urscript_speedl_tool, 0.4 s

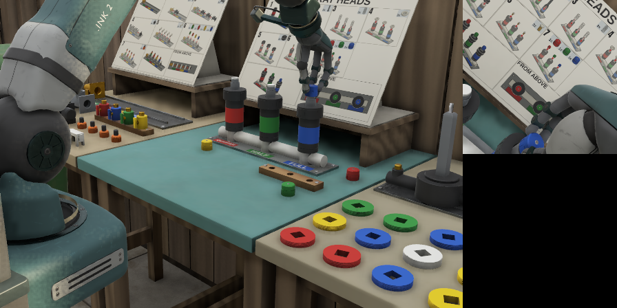R 172 234 1169, -3 100 4, 70 -1 71, 15, tips 15 29 124, 25 58 125, 5 61 125. Base. Camera 413, 0 32 95, 100 -1 0

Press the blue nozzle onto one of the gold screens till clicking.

speedl(in_tool([-0.002, -0.005, 0.028, 0.00, 0.00, 0.00]), a=5)
rq_move(255)
set_thumb([0.000, 0.000, 0.000])
set_index([0.000, 0.000, 0.000])
set_middle([0.000, 0.000, 0.000])
set_base([0.000, 0.000, 0.000])
